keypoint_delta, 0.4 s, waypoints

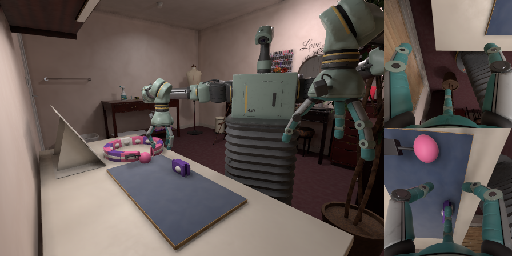R -132 255 795, -2 100 0, 98 2 22, 63, tips 0 -40 147, 34 20 146, -34 20 146. L 298 124 399, 0 100 0, -94 0 35, 142, tips 0 82 147, 71 -41 147, -71 -41 147. Base. Camera 356, 0 22 97, 100 2 0

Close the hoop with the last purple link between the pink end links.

R585514409518502463492498537t500500500i501500501m500500500 L501500500499499500499500500 B500500500
